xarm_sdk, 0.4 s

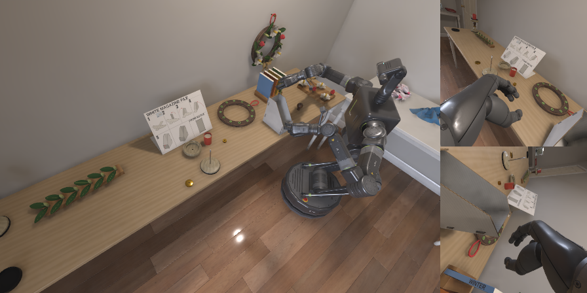R 551 -195 1071, 56 -43 -71, 61 79 1, 31, tips 15 24 124, 23 70 125, 6 72 125, -10 40 66, -21 39 60. L 470 232 1116, 37 -70 -62, -88 -47 0, 24, tips 15 -27 124, 24 -66 126, 7 -67 126, -10 -40 66, -21 -39 59. Base. Camera 670 1165 1961, 13 -61 -78, -96 -26 4
right.set_servo_cartesian([550.6, -194.7, 1070.8, 179.5, 44.5, 141.9])
right.set_gripper_position(278)
right.move_thumb(14.7, 24.4, 124.3)
right.move_index(23.4, 69.8, 125.3)
right.move_middle(6.3, 71.8, 125.2)
right.move_ring(-9.6, 40.4, 65.8)
right.move_little(-21.1, 38.8, 59.9)
left.set_servo_cartesian([470.3, 232.0, 1115.7, 179.9, -51.9, -62.1])
left.set_gripper_position(215)
left.move_thumb(14.8, -27.4, 124.3)
left.move_index(23.9, -66.5, 125.8)
left.move_middle(6.9, -66.8, 125.8)
left.move_ring(-10.3, -39.9, 66.0)
left.move_little(-21.2, -38.9, 59.4)
base.move(0.0, 0.0, 0.0)

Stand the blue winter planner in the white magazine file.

right.set_servo_cartesian([583.4, -264.5, 1081.6, 179.5, 45.4, 141.5])
right.set_gripper_position(177)
right.move_thumb(16.6, 38.7, 120.5)
right.move_index(23.2, 64.0, 124.0)
right.move_middle(6.3, 63.8, 123.4)
right.move_ring(-10.2, 40.3, 64.6)
right.move_little(-21.2, 39.3, 58.0)
left.set_servo_cartesian([470.3, 231.8, 1115.8, 179.9, -51.9, -62.1])
left.set_gripper_position(217)
left.move_thumb(14.8, -27.2, 124.3)
left.move_index(23.3, -66.3, 125.8)
left.move_ring(-10.3, -39.8, 65.9)
left.move_little(-21.6, -38.8, 59.5)
base.move(0.0, -0.1, 0.0)
